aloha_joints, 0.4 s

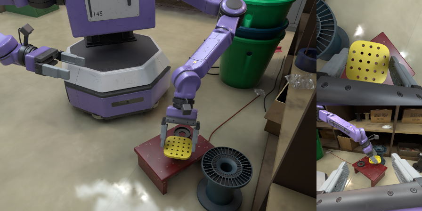R joints 78 103 78 140 3 -26 68, 395 -176 395, 47 86 -19, 88 -45 15, 94. L joints 74 37 79 91 -111 -51 -126, 591 95 168, 45 -25 -86, -49 -87 0, 89. Torso joints 125. Camera 1095 -136 772, -74 24 -62, 31 95 0
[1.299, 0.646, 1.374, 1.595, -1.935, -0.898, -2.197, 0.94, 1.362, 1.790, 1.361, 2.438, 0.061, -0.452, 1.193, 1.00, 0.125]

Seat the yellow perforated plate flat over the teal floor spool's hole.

[1.376, 0.624, 1.406, 1.380, -1.809, -0.994, -2.074, 0.88, 1.361, 1.790, 1.363, 2.439, 0.058, -0.451, 1.196, 1.00, 0.124]
